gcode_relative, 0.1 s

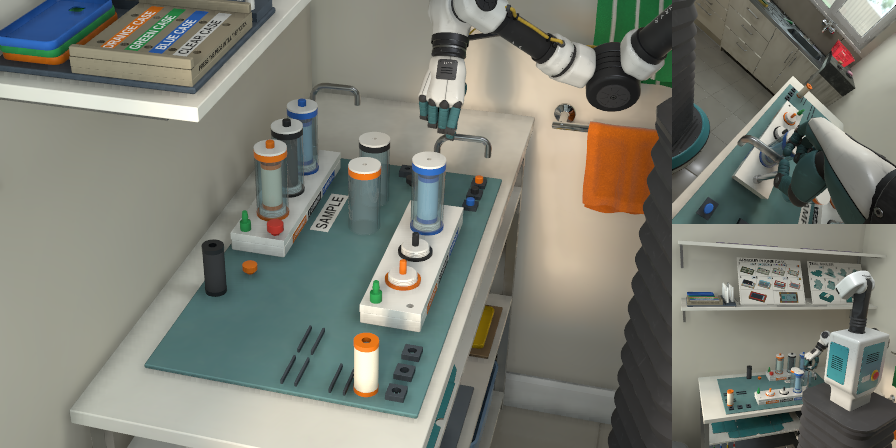R 450 -252 1013, 0 0 -100, 24 97 0, 0, tips 18 37 104, 19 58 105, 7 44 68, -10 41 60, -22 41 54. Base. Camera 735 1498 1889, -4 -86 -51, -100 5 -1

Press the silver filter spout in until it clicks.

G91 G1 X0.1 Y-2.6 Z6.1 A0.0 B0.1 C-1.0 S23.4
M100 (thumb) -0.1 -0.9 -0.6
M100 (middle) 0.0 0.8 -1.8
